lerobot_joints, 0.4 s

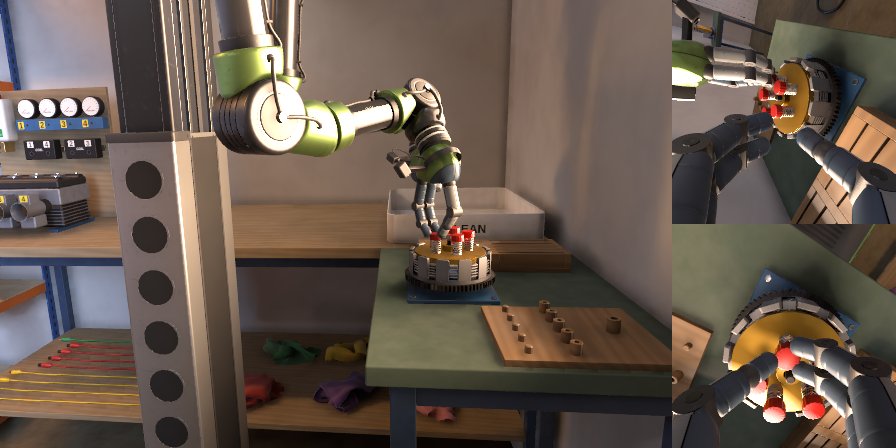R joints -50 -1 100 -40 -107 -84, 364 9 972, 0 0 -100, -57 82 0, 10, tips 0 -14 144, 12 14 146, -12 14 147. L joints 23 -13 110 20 -108 -97, 361 174 1015, 9 -87 -48, -20 46 -87, 20, tips 0 19 146, 12 -18 146, -12 -18 147. Torso joints 810. Base. Camera 296 -873 1167, -13 97 -20, 99 12 -3
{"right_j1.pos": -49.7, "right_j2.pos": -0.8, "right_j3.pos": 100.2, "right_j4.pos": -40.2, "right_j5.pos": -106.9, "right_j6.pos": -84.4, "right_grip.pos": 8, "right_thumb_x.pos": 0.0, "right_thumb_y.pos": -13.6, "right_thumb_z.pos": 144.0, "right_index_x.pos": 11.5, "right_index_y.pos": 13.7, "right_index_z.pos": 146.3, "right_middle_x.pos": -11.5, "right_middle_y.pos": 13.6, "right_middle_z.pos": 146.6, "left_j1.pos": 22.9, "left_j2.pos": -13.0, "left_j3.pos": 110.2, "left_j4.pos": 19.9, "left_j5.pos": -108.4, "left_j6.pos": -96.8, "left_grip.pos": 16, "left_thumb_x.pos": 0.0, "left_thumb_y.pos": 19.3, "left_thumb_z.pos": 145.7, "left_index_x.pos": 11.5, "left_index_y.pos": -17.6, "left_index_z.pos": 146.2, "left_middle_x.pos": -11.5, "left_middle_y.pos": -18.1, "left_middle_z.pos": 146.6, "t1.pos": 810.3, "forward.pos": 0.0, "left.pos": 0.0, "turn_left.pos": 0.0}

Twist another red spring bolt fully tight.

{"right_j1.pos": -47.2, "right_j2.pos": -0.6, "right_j3.pos": 103.0, "right_j4.pos": -38.7, "right_j5.pos": -91.8, "right_j6.pos": -107.0, "right_grip.pos": 14, "right_thumb_x.pos": 0.0, "right_thumb_y.pos": -17.4, "right_thumb_z.pos": 144.9, "right_index_x.pos": 11.5, "right_index_y.pos": 18.1, "right_index_z.pos": 146.7, "right_middle_x.pos": -11.5, "right_middle_y.pos": 17.8, "right_middle_z.pos": 146.3, "left_j1.pos": 22.9, "left_j2.pos": -12.9, "left_j3.pos": 110.2, "left_j4.pos": 19.9, "left_j5.pos": -108.4, "left_j6.pos": -96.8, "left_grip.pos": 16, "left_thumb_x.pos": 0.0, "left_thumb_y.pos": 19.6, "left_thumb_z.pos": 145.8, "left_index_x.pos": 11.5, "left_index_y.pos": -17.2, "left_index_z.pos": 146.1, "left_middle_x.pos": -11.5, "left_middle_y.pos": -18.5, "left_middle_z.pos": 146.7, "t1.pos": 810.5, "forward.pos": 0.1, "left.pos": -0.1, "turn_left.pos": 0.0}
